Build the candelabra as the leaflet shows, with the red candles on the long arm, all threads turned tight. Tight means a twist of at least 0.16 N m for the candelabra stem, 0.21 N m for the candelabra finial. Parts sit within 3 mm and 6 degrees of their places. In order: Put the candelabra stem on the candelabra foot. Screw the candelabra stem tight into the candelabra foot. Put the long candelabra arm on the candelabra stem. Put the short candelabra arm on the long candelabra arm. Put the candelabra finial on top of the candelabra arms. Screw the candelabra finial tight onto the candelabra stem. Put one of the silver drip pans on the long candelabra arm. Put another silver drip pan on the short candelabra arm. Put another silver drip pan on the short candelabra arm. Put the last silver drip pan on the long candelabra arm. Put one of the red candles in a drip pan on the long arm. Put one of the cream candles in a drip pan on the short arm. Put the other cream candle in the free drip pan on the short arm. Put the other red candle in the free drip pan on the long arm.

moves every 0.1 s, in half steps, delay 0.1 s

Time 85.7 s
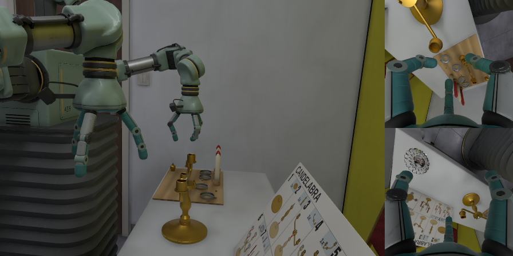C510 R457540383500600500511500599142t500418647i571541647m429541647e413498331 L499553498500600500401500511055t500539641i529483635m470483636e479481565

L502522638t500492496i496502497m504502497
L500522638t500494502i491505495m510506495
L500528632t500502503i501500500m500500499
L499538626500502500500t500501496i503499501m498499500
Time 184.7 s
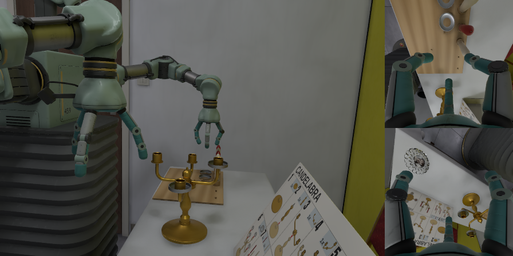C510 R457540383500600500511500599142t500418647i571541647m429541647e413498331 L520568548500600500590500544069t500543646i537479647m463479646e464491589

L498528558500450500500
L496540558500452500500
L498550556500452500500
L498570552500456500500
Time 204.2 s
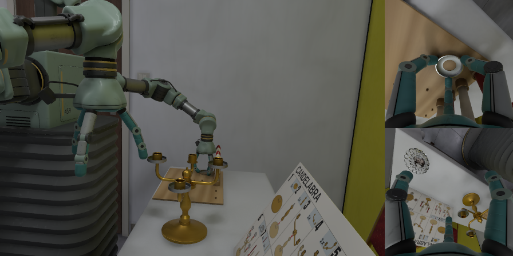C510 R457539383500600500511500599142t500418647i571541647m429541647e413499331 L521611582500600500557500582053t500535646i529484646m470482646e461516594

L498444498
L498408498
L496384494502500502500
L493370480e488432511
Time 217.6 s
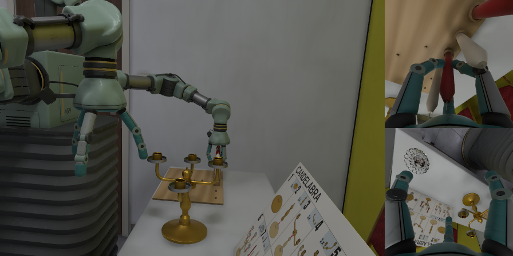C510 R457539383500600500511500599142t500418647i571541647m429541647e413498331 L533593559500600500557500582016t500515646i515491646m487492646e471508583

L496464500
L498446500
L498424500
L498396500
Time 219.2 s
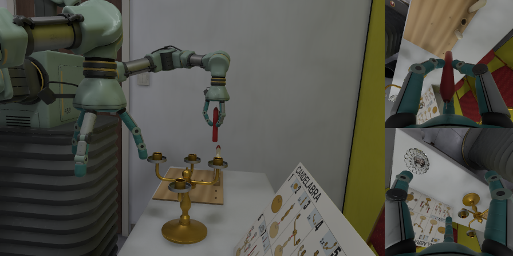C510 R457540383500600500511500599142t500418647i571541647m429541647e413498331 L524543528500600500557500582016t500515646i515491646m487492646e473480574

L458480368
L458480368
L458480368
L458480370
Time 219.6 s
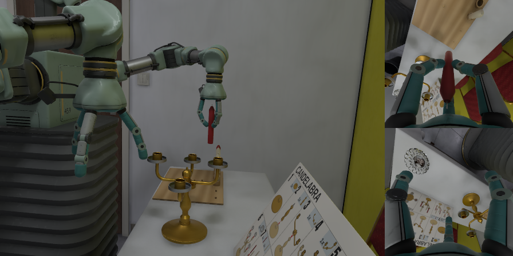C510 R457540383500600500511500599142t500418647i571541647m429541647e413498331 L518541506499600500557500582016t500515646i515492646m486493646e479478562

L458480370
L458480370e526484395
L458480368
L458478368
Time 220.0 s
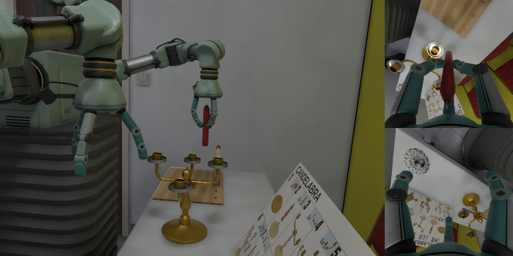C510 R457540383500600500511500599142t500418647i571541647m429541647e413498331 L512538484499600500557500582016t500515646i515492646m486493646e483475546

L458478370498500500500
L458478370
L458480370
L458480370
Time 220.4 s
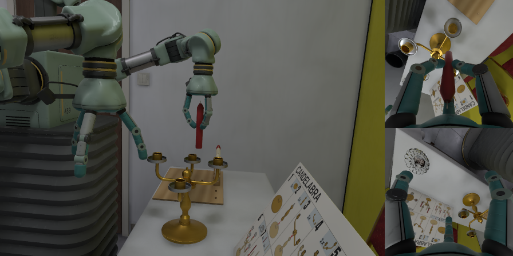C510 R457540383500600500511500599142t500418647i571541647m429541647e413498331 L506535461499600500557501582016t500515646i515492646m486493646e485473527

L458480370
L458480372498500500500
L459480374
L461484384
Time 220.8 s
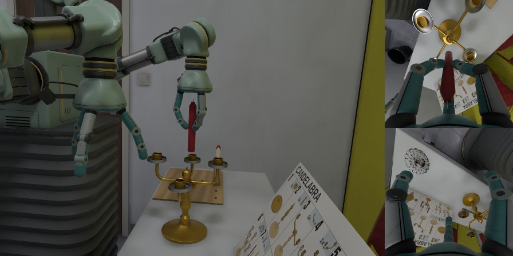C510 R457540383500600500511500599142t500418647i571541647m429541647e413498331 L500532440499600499557501582016t500515646i515492646m486493646e482472506

L466494397
L473520423
L482542449
L489554474
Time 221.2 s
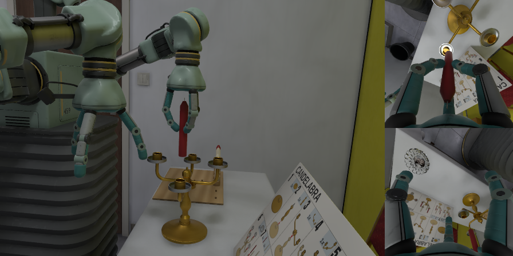C510 R457540383500600500511500599142t500418647i571541647m429541647e414498331 L495532423499600499557501582016t500515646i515492646m486493646e478474491

L496548490i488509494m510506495
L496534498
L496518502
L496508502
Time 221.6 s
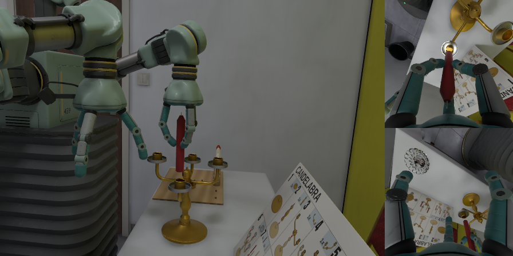C510 R457540383500600500511500599142t500418647i571541647m429541647e414498331 L494540420499600499557502582016t500515646i515492647m486493646e479479490

hold
L498500504
hold
hold
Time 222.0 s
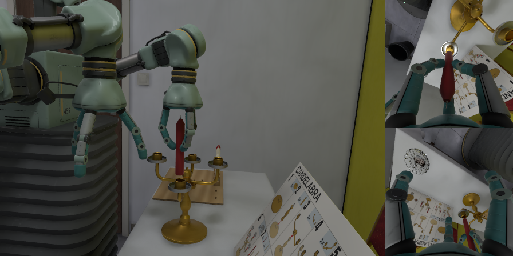C510 R457540383500600500511500599142t500418647i571541647m429541647e414498331 L494541420499600499557502582016t500515646i515492647m486493646e479479490

hold
hold
L496498506
hold
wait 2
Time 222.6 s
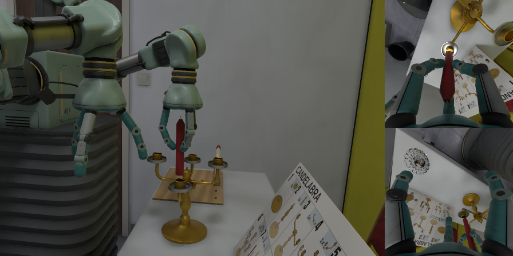C510 R457540383500600500511500599142t500418647i571541647m429541647e414498331 L494541421499600499557502582016t500515646i515492647m486493646e479479491

hold
L500506502502500502500
L502516502
L500524502
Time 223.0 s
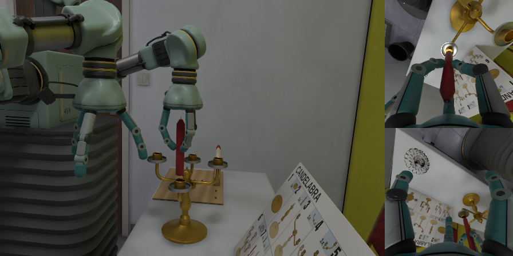C510 R457540383500600500511500599142t500418647i571541647m429541647e414498331 L494542421498600499557501582016t500515646i515492647m486493646e479480490

L500524502
L498516504
hold
hold
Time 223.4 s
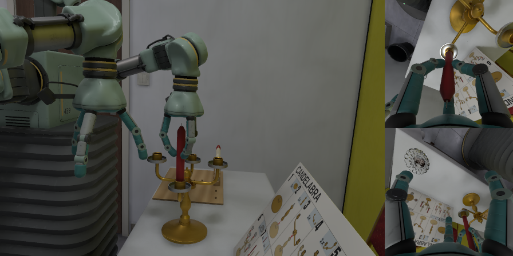C510 R457540383500600500511500599142t500418647i571541647m429541647e414498331 L495546421498600500557501582016t500515646i515492647m486493646e480482490

hold
hold
L498504502
L498512502
L498518502
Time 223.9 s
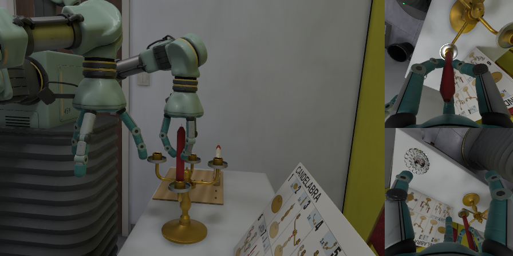C510 R457540383500600500511500599142t500418647i571541647m429541647e414498331 L495547421498600500557501582016t500515646i515492647m486493646e480483490

L496518502
L496512502
hold
L498500504
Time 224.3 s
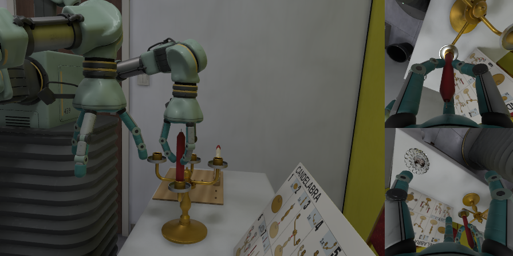C510 R457540383500600500511500599142t500418647i571541647m429541647e414498331 L494550421498600500557501582016t500515646i515492647m486493646e481484490

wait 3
Lt501493497i490506495m507504497
L498494502t500498499i497502498m502501499
Lt500501500i501500500m499500500
L496488502t500502500i502499500m498499500
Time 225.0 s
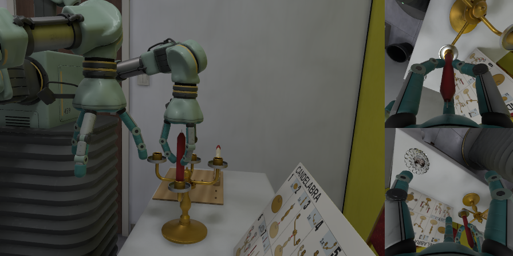C510 R457540383500600500511500599142t500418647i571541647m429541647e414498331 L495550421498600500557501582017t500516647i515491647m486492646e481484490

L496470502t500503500i503499500m497498500
L496442502t500504500i503498500m497498500
L498410504t500509500i507496500m493495500
L498386504m494496500
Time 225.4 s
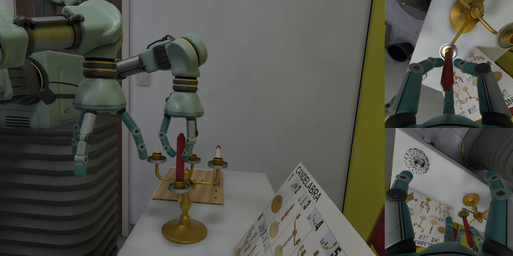C510 R457540383500600500511500599142t500418647i571541647m429541647e414498331 L495542421498600500557501582028t500522647i520489647m481490646e479480490

L498378508
L501384518
L508418544i500499500
L519454575
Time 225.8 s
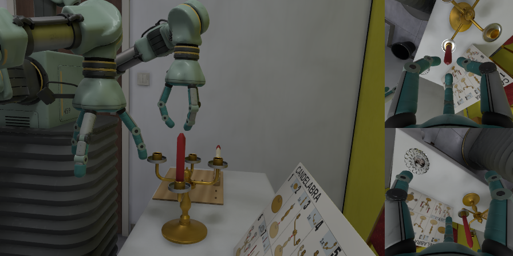C510 R457540383500600500511500599142t500418647i571541647m429541647e414498331 L495524423498600500557501582038t500527647i524487647m477487647e475469491

L528496605
L535520623
L538536633
L536540633
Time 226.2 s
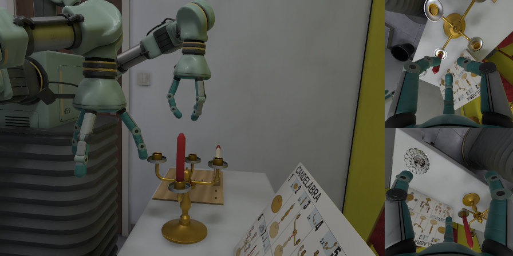C510 R457540383500600500511500599142t500418647i571541647m429541647e414498331 L500525438498600499557502582038t500527647i523486647m477487647e479467503

L536542633
L536542633
L536542633502500498500
L536542635
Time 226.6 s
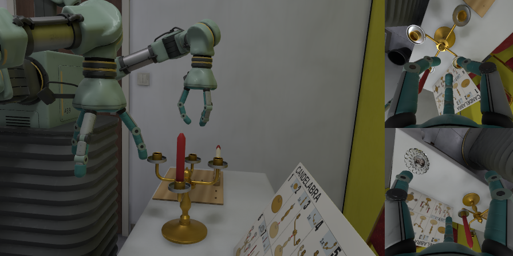C510 R457540383500600500511500599142t500418647i571541647m429541647e413498331 L507532462498600499557501582038t500527647i523486647m477487647e484471529

L538542635
L538540635
L538540633
L536540633
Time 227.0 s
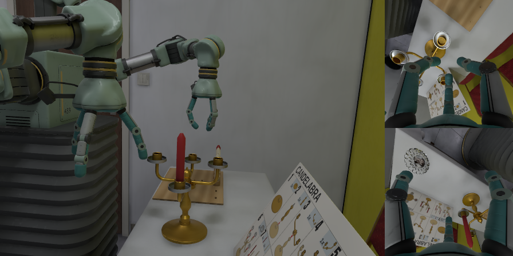C510 R457540383500600500511500599142t500418647i571541647m429541647e413498331 L513540484499600500557501582038t500527647i523486647m477487647e483476548

L536542633
L536542633
L538542635
L538540633
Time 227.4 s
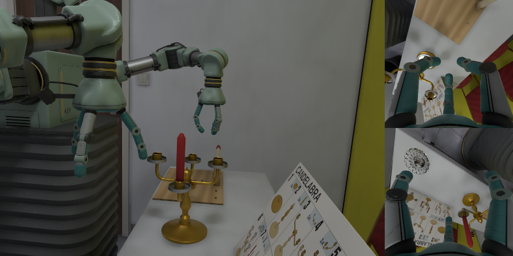C510 R457540383500600500511500599142t500418647i571541647m429541647e413498331 L519547505499600500557501582038t500527647i523486647m477487647e480480563

L538540635500500498500
L538542633
L538542633
L535542627
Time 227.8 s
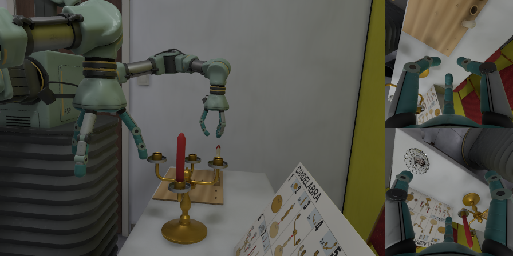C510 R457540383500600500511500599142t500418647i571541647m429541647e413498331 L526554527499600500557501582038t500527647i523486647m477487647e475486575

L531540613
L524544593
L517556567
L512566542
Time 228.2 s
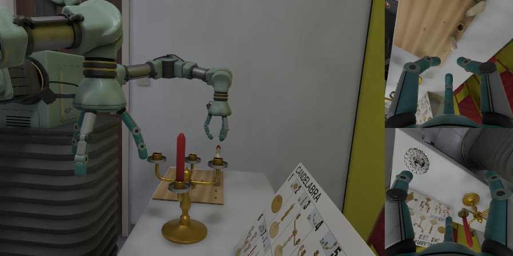C510 R457539383500600500511500599142t500418647i571541647m429541647e413498331 L530560542499600500557501582038t500527647i523486647m477487647e472489580

L505566522
L500554508
L498534502
hold
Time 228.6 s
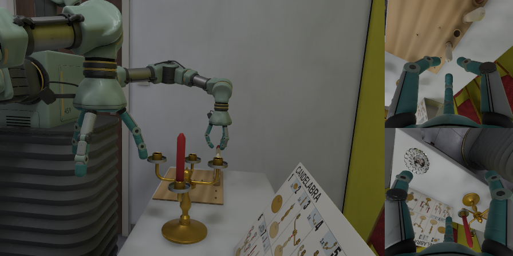C510 R457540383500600500511500599142t500418647i571541647m429541647e413498331 L532571546499600500557500582038t500527647i523486647m477487647e472495581

hold
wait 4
L498498498
hold
hold
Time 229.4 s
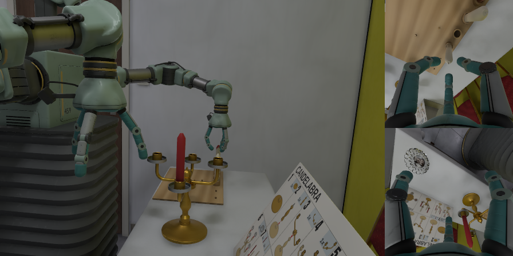C510 R457539383500600500511500599142t500418647i571541647m429541647e413498331 L532572546500600500557500582038t500527647i523486647m477487647e472497581

L498516498
L500534496
L500554496
L500562498
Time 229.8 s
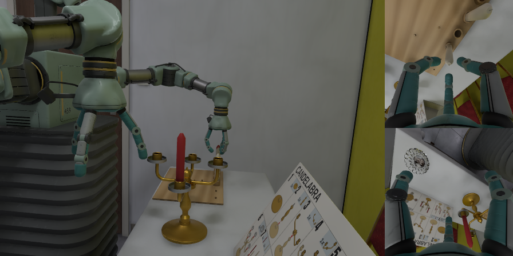C510 R457539383500600500511500599142t500418647i571541647m429541647e413498331 L532576545499600500557500582038t500527647i523486647m477487647e473498581

L498570500
L498572500
L498566500
L498552500
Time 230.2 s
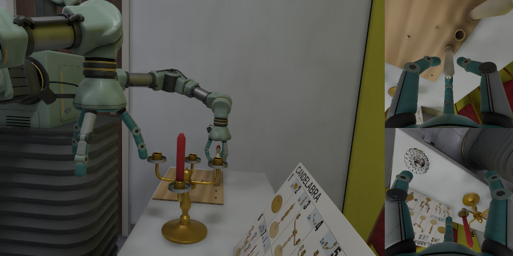C510 R457540383500600500511500599142t500418647i571541647m429541647e413498331 L532589545499600500557500582038t500527647i523486647m477487647e475506579

L498538500
L496528500
hold
hold
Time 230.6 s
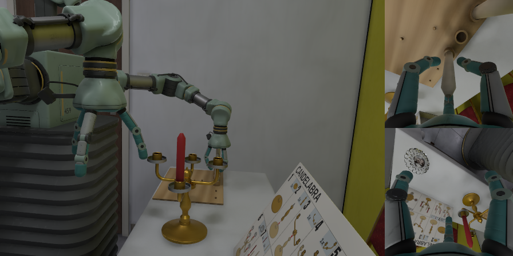C510 R457540383500600500511500599142t500418647i571541647m429541647e413498331 L532594545500600500557500582038t500527647i523486647m477487647e475509579

hold
L498498500
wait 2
Lt500495500i495503500m504502500
hold
Lt500495500i495503500m504502500
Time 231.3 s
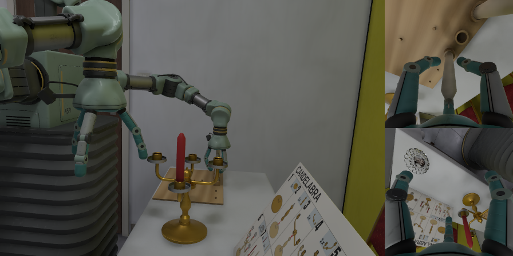C510 R457540383500600500511500599142t500418647i571541647m429541647e413498331 L532595545500600500557500582036t500526647i523487647m478487647e475510579

Lt500495500i495503500m504502500
Lt500495500i495503500m504502500
Lt500495500i495503499m504503500
Lt500495500i494503499m504503500
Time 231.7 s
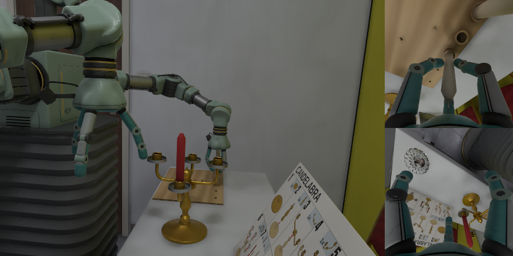C510 R457540383500600500511500599142t500418647i571541647m429541647e413498331 L532595545500600500557500582021t500518647i516491647m483490647e475510579

Lt500500499i499501499m504503500
Lm505502500
Lt500494497i493505496m506503497
Lt500488495i487508493m510505494
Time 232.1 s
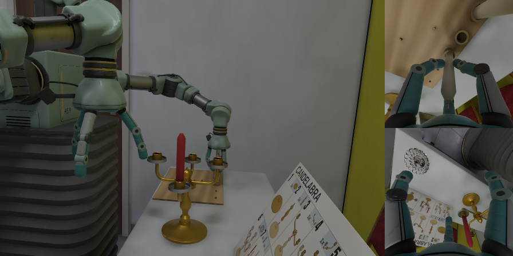C510 R457540383500600500511500599142t500418647i571541647m429541647e413498331 L532595545500600500557500582019t500518647i515491647m486492647e475510579

Lt500488496i486508493m510506494
Lm510506494
hold
hold
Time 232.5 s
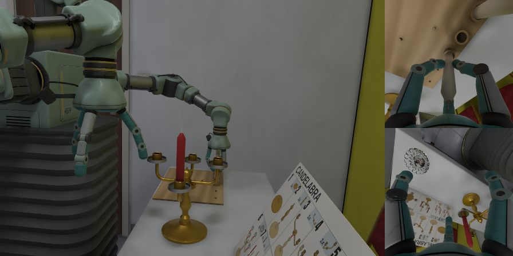C510 R457540383500600500511500599142t500418647i571541647m429541647e413498331 L532595545500600500557500582016t500516647i514491647m487492646e475510579

L498490500m510507494
L498482500
L498474500
L498472500
L496472500
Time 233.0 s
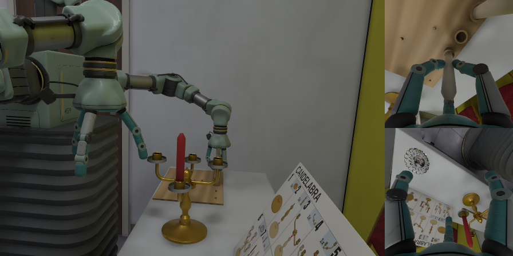C510 R457540383500600500511500599142t500418647i571541647m429541647e413498331 L532593545500600500557500582016t500516647i514491647m487492646e475508579

L498466500
L498450496
L495434486
L493424468
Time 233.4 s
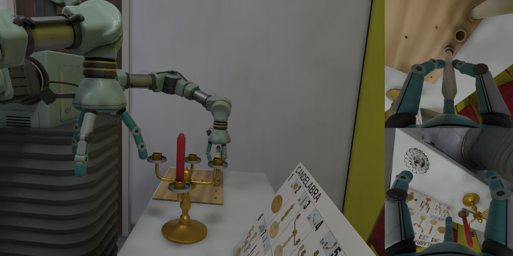C510 R457540383500600500511500599142t500418647i571541647m429541647e413498331 L532588545500600500557500582016t500516647i514491647m487492646e474506579

L490420446
L489422420
L488424400
L485426387i489509493
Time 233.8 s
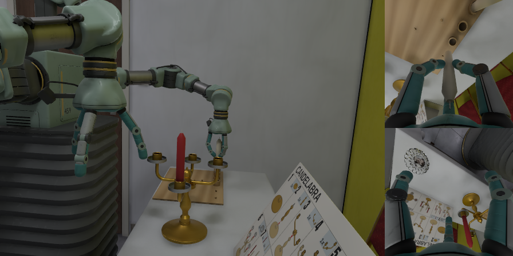C510 R457539383500600500511500599142t500418647i571541647m429541647e413498331 L531575536500600500557500582016t500516647i513491647m487492646e476498576

L483426381e531456433
L483426379498500500500e531454427
L483426381
L483426381
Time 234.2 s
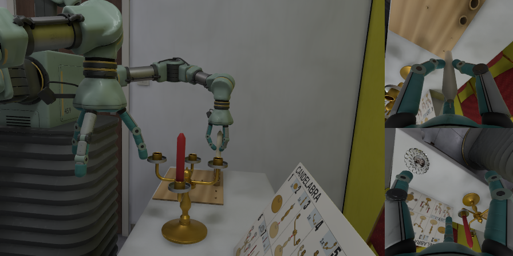C510 R457540383500600500511500599142t500418647i571541647m429541647e413498331 L529564519500600500557500582016t500516647i514491646m487493646e480492568

L481426381
L483426381
L483424381498500500500
L483426381
